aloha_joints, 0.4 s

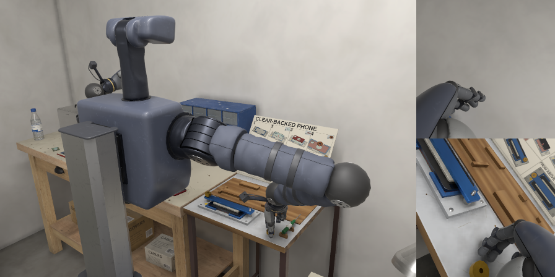R joints 48 78 -93 129 19 -35 54, 366 -253 21, 0 0 -100, 87 49 0, 39, tips 15 20 124, 24 74 125, 6 74 126, -10 41 66, -21 39 59. L joints 33 19 53 134 62 -85 72, 434 406 526, 71 -68 17, -67 -73 -14, 96, tips 15 12 123, 21 -106 124, 4 -106 125, -13 -107 122, -28 -104 102. Torso joints 807. Base. Camera -552 -718 701, 74 59 -32, 61 -79 -4
[0.567, 0.336, 0.932, 2.335, 1.078, -1.485, 1.251, 1.00, 0.015, 0.012, 0.123, 0.021, -0.106, 0.124, 0.004, -0.106, 0.125, -0.013, -0.107, 0.122, -0.028, -0.104, 0.102, 0.835, 1.366, -1.621, 2.251, 0.340, -0.606, 0.938, 0.41, 0.015, 0.020, 0.124, 0.024, 0.074, 0.125, 0.006, 0.074, 0.126, -0.010, 0.041, 0.066, -0.021, 0.039, 0.059, 0.807, 0.000, 0.000, 0.000]

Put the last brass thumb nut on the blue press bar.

[0.567, 0.335, 0.932, 2.335, 1.077, -1.484, 1.251, 1.00, 0.015, 0.012, 0.123, 0.021, -0.106, 0.124, 0.004, -0.106, 0.125, -0.013, -0.107, 0.122, -0.028, -0.104, 0.102, 0.820, 1.355, -1.621, 2.237, 0.317, -0.599, 0.953, 0.38, 0.015, 0.022, 0.124, 0.024, 0.071, 0.125, 0.006, 0.072, 0.125, -0.010, 0.040, 0.065, -0.021, 0.039, 0.059, 0.807, 0.000, 0.000, 0.001]
